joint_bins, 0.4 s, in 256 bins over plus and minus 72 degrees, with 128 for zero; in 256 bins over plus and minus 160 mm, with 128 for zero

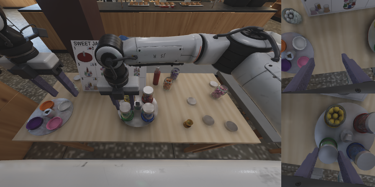R joints 93 2 -89 97 -87 90 95, 353 70 123, 0 0 -100, 0 -100 0, 53. L joints 122 69 -110 118 -76 94 48, 380 315 189, 0 0 -100, 1 -100 0, 76. Torso joints 356. Base. Head 0 53. Camera 143 0 497, 61 0 -80, 0 -100 0

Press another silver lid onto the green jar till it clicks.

129 128 129 128 129 129 128 85 128 128 128 128 128 128 128 151 128 128 128 128 128 128
